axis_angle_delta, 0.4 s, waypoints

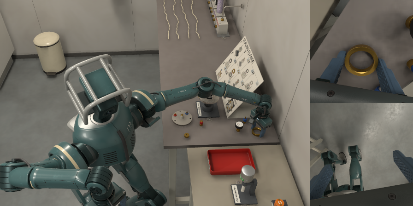R 388 -278 358, 0 0 -100, 0 -100 0, 110. L 440 660 13, 0 0 -100, -94 35 0, 55. Base. Camera 863 -533 1337, -51 52 -69, 73 68 -3

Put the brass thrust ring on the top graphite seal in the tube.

left position: 0.0 0.0 2.0; rotation: 0.01 0.00 1.00 2.5; gripper: 4.5
